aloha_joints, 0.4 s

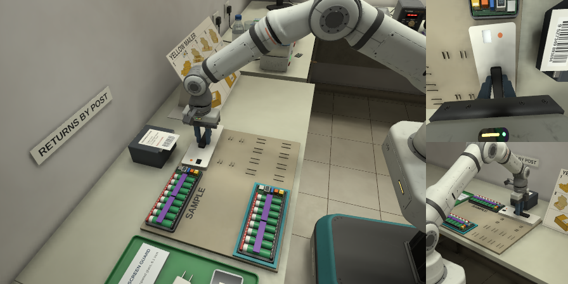R joints 1 58 69 0 53 -87, 736 -7 794, 0 0 -100, 100 -6 0, 23. Torso joints 456. Base. Camera 515 664 1408, 20 -72 -66, -97 -23 -5
[0.010, 1.004, 1.210, 0.000, 0.929, -1.524, 0.21, 0.456, 0.000, 0.000, 0.000]

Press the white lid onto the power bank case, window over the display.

[0.005, 0.972, 1.224, 0.000, 0.948, -1.485, 0.12, 0.457, 0.000, 0.000, 0.000]
